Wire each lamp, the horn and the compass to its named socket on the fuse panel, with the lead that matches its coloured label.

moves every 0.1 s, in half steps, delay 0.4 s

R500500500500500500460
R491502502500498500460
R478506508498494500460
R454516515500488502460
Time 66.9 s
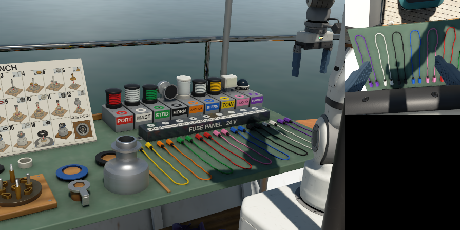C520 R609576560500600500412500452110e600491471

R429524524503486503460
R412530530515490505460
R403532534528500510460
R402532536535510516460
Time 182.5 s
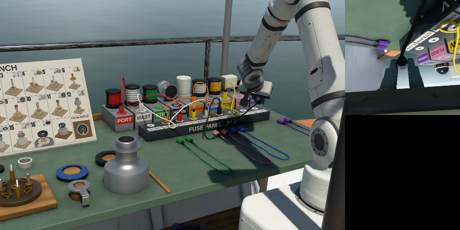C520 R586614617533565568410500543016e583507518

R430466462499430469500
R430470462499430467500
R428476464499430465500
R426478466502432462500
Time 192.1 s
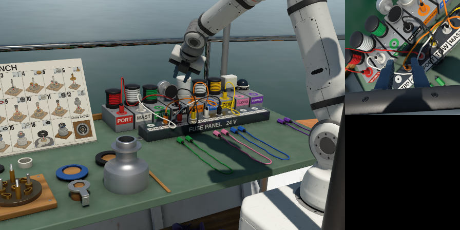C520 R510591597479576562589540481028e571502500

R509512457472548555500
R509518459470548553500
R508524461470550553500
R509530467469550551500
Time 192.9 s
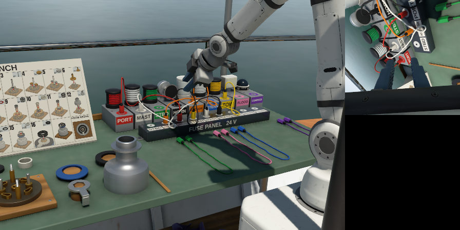C520 R514593577456569557501564423028e583495487

R504554489472556543500
R504562493473556541500
R502570498474556537500
R496588507476546526500
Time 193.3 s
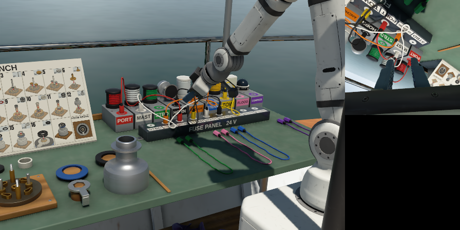C520 R515602572455567559453539421028e582495488

R490596516481532512500
R489580520487518501500
R492550517
R496522507498500498500
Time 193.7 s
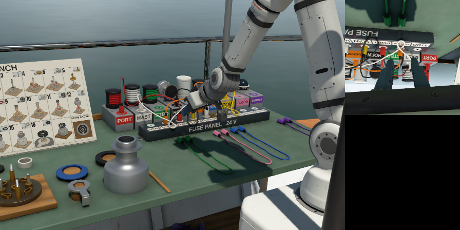C520 R516616571461566564418506443028e574499494

hold
hold
hold
hold
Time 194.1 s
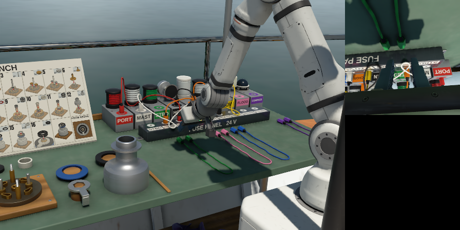C520 R514630575466570563412500453028e563507505

R496514509500500500497
R490528518
R487538522500502500500
R489536520
R493534515
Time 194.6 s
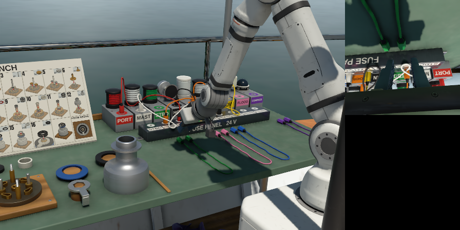C520 R514630575466570563412501452028e562507506

R496534511
R497526503
R500516500
hold
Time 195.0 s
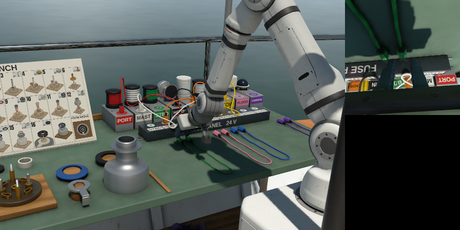C520 R512638580467570563412501453025e558513512

R500502500
R500500500
R500500500500500500475
hold
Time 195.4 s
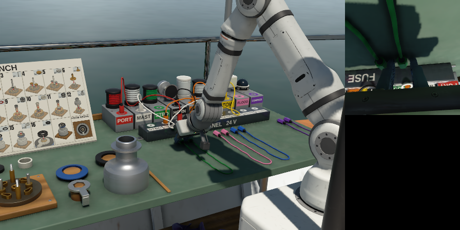C520 R511643581467570563412501453025e555517516

hold
hold
hold
hold
hold
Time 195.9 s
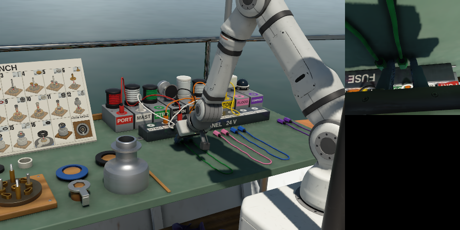C520 R511643581467570563412501453024e554517516

hold
R504482493500500502500
R508460483501500504500
R510424472504502509500
R510398465503508515500
R505392466490526528500
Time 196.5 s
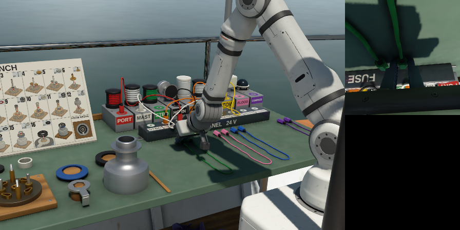C520 R511643581467570563412501453016e554517516

R500404471474542544500
R492422482467552550500
R488436489462554551500
R485448495460554551500
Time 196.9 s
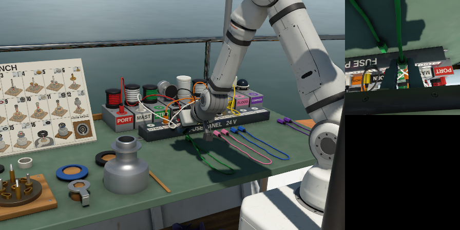C520 R513629576464567565411496455016e562508506

R484454497458552550500
R482460500458550550500
R481464504458550550500
R478470508456550550500
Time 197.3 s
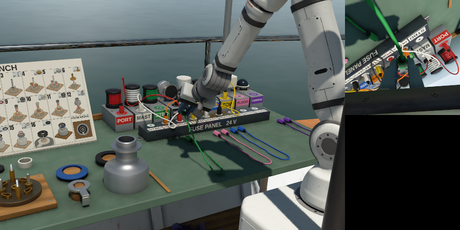C520 R512612571463568563409458492016e573499493

R475476511455548550500
R475484513453546547500
R472488514453544545500
R471492518454544543500
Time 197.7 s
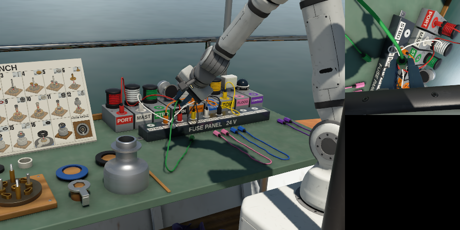C520 R508603571459572556436433539016e577497489

R471498520452544543500
R470508524450544542500
R467514530450542542500
R461528539451542538500
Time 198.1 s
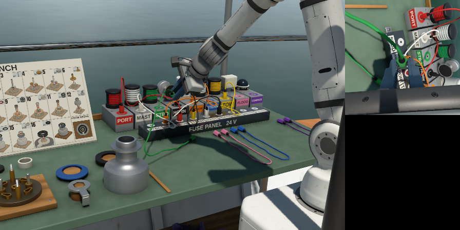C520 R503600574451573547480438576016e577497492

R456544552452538535500
R452562561466526523500
R455570566481514510500
R467558550
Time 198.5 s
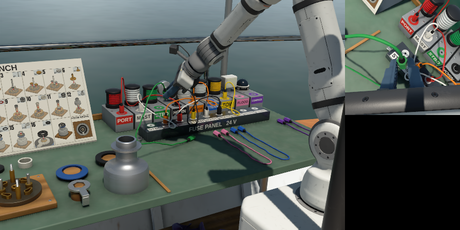C520 R497601579442572538522469592016e574500499

R481540533
R493518515502500500500
hold
hold
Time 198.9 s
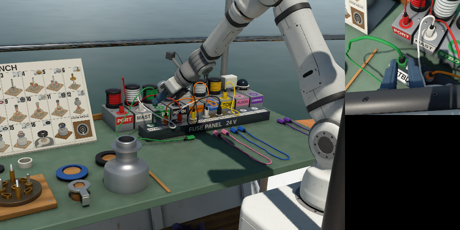C520 R487613591436570532544499590016e564511515

R500498498500500500500
hold
hold
R500520498
